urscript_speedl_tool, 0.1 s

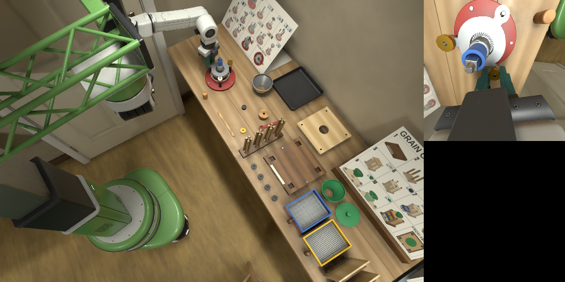R -56 1100 855, 0 100 0, -68 0 -73, 24. Base. Camera 1203, -4 93 37, 100 4 0

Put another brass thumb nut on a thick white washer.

speedl(in_tool([0.000, 0.000, 0.000, 0.01, 0.01, 2.00]), a=5)
rq_move(254)
set_base([0.000, 0.000, 0.00])
